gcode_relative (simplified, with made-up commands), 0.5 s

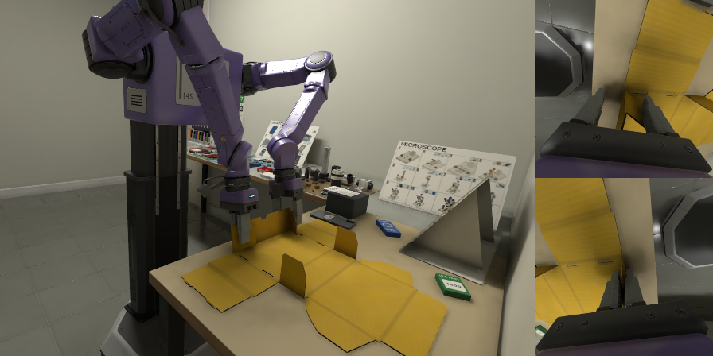R 409 -96 785, 21 -2 -98, -97 9 -21, 12. L 423 94 786, 23 -1 -97, 97 -8 23, 65. Base. Camera 829 -576 1106, -58 78 -25, 79 61 9

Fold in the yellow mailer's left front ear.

T1 G91 G1 X0.0 Y0.0 Z0.0 A0.0 B0.0 C0.0 S0.1
T2 G91 G1 X-0.3 Y-15.8 Z-3.3
